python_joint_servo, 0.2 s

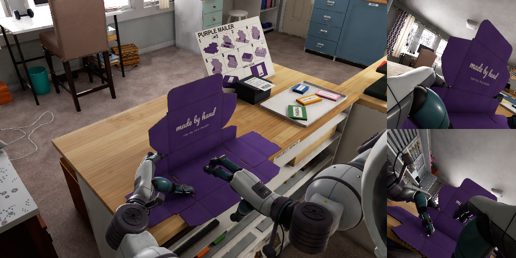R joints 42 29 -87 128 -55 -95 82, 474 41 40, 72 -3 -69, 69 -3 72, 119, tips 21 -17 150, 30 133 152, 6 135 152. L joints 18 21 -7 102 89 -49 -8, 627 80 36, 0 -90 -43, -93 15 -33, 118, tips 26 12 153, 30 -128 154, 6 -126 154. Torso joints 532. Base. Camera 99 492 652, 61 -56 -57, -68 -74 0
right.servo_j([0.728, 0.508, -1.522, 2.226, -0.967, -1.659, 1.435])
right.gripper.move(0.119)
right.move_thumb(0.021, -0.017, 0.150)
right.move_index(0.030, 0.133, 0.152)
right.move_middle(0.006, 0.135, 0.152)
left.servo_j([0.314, 0.364, -0.124, 1.781, 1.553, -0.847, -0.133])
left.gripper.move(0.118)
left.move_thumb(0.026, 0.012, 0.153)
left.move_index(0.030, -0.128, 0.154)
left.move_middle(0.006, -0.126, 0.154)
torso.move(0.532)
base.move(0.000, 0.000, 0.000)

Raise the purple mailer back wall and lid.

right.servo_j([0.724, 0.502, -1.560, 2.175, -1.113, -1.648, 1.477])
right.move_thumb(0.021, -0.011, 0.151)
right.move_index(0.030, 0.129, 0.152)
right.move_middle(0.006, 0.132, 0.152)
left.servo_j([0.314, 0.361, -0.125, 1.777, 1.556, -0.847, -0.144])
left.gripper.move(0.114)
left.move_thumb(0.022, 0.010, 0.153)
left.move_index(0.030, -0.125, 0.155)
left.move_middle(0.006, -0.125, 0.155)
